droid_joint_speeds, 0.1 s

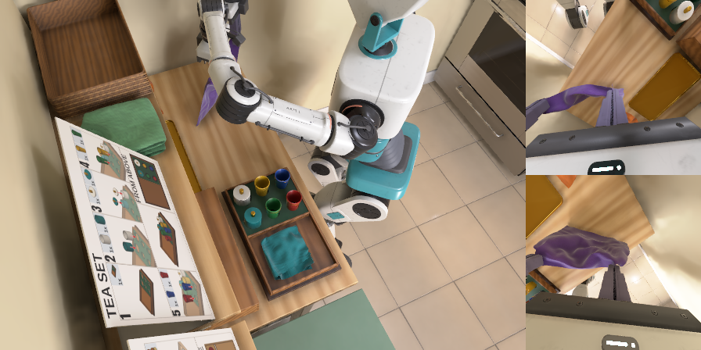R joints 113 17 -103 72 115 -94 52, 511 -86 243, -6 0 -100, 1 -100 0, 2. L joints 114 20 -102 80 -69 90 58, 508 87 244, 3 0 -100, -1 100 0, 2. Torso joints 287. Base. Camera 66 888 1230, 16 -47 -87, -93 -36 3

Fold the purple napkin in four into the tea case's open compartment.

[0.09, -0.02, 0.12, -0.03, 0.00, -0.17, -0.37, 1.00, 0.16, 0.08, 0.07, 0.21, 0.22, 0.13, 0.55, 1.00, 0.000, 0.000, 0.000, 0.00]
